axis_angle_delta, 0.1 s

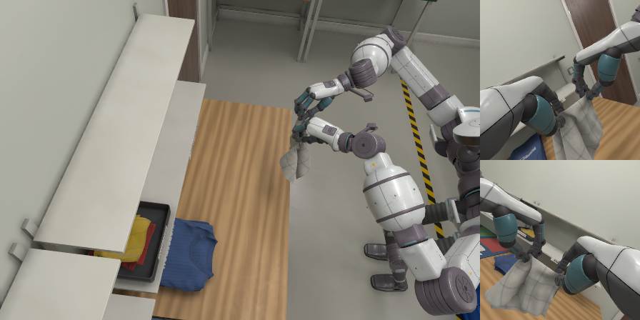R 793 -49 1231, 39 26 -88, 87 22 45, 0, tips 22 55 151, 30 72 154, 6 68 152. L 794 57 1230, 35 -30 -89, -84 32 -44, 0, tips 22 -52 151, 31 -71 154, 6 -72 153. Base. Camera 998 883 2194, 1 -59 -81, -99 -10 7

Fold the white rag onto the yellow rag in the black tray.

right position: -0.1 0.0 0.1; rotation: -0.18 -0.91 0.37 0.1; thumb: 0.2 1.5 -0.7; index: -0.1 -1.6 -0.6; middle: 0.0 -0.3 -0.2
left position: -0.1 0.0 0.1; rotation: -0.30 -0.95 -0.11 0.1; thumb: 0.2 -1.7 -0.7; index: -0.1 1.4 -0.5; middle: 0.0 0.5 -0.2
base: 0.0 0.0 0.0
